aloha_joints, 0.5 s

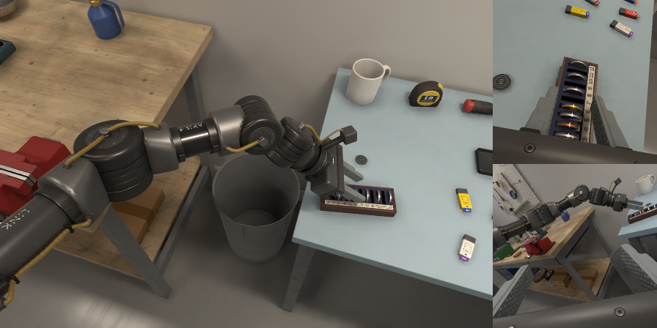R joints 34 44 -24 129 -47 12 -89, 440 -92 232, 14 99 -7, 93 -15 -34, 110. L joints 72 41 -72 56 -41 6 -115, 781 351 57, 64 -42 -65, -55 -84 0, 42. Torso joints 712. Camera 412 110 708, 24 51 -83, 89 -45 -2
[1.258, 0.712, -1.255, 0.969, -0.723, 0.103, -2.003, 0.38, 0.594, 0.760, -0.416, 2.246, -0.813, 0.211, -1.546, 1.00, 0.712]

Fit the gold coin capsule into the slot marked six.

[1.356, 0.841, -1.211, 1.177, -0.866, 0.056, -1.896, 0.38, 0.594, 0.760, -0.416, 2.246, -0.813, 0.211, -1.546, 1.00, 0.712]
